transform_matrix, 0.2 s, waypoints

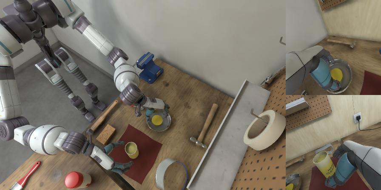R 912 -196 997, 36 70 -62, 89 -46 0, 90, tips 22 3 153, 30 113 155, 5 113 155. L 925 72 996, 21 -12 -97, -53 -85 -1, 77, tips 21 -10 153, 30 -106 155, 6 -109 154. Camera 1087 -233 1812, -34 39 -86, 79 62 -3
right matrix: 0.278 0.889 0.363 0.912 0.549 -0.457 0.700 -0.196 0.788 0.005 -0.615 0.997; gripper: 0.090; thumb: 0.022 0.003 0.153; index: 0.030 0.113 0.155; middle: 0.005 0.113 0.155
left matrix: 0.820 -0.533 0.208 0.925 -0.518 -0.846 -0.124 0.072 0.242 -0.007 -0.970 0.996; gripper: 0.077; thumb: 0.021 -0.010 0.153; index: 0.030 -0.106 0.155; middle: 0.006 -0.109 0.154

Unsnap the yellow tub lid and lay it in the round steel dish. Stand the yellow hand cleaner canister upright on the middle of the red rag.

right matrix: 0.288 0.881 0.375 0.889 0.544 -0.473 0.693 -0.226 0.788 0.005 -0.615 1.035
left matrix: 0.787 -0.532 0.312 0.919 -0.495 -0.846 -0.196 0.066 0.369 -0.001 -0.930 1.024; gripper: 0.075; index: 0.030 -0.105 0.155; middle: 0.006 -0.105 0.154
